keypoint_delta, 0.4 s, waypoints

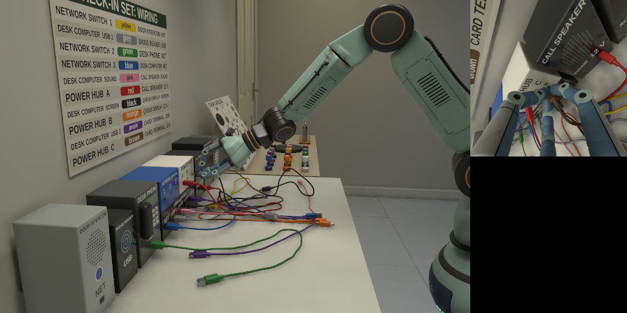R -97 273 1028, -85 52 5, 52 85 -4, 4, tips 0 -5 145, 12 4 146, -12 5 146. Base. Camera 381, 0 22 98, 100 1 0

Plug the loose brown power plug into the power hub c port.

R496501500502504501497497501t500503499i478496487m519495490 B500500500
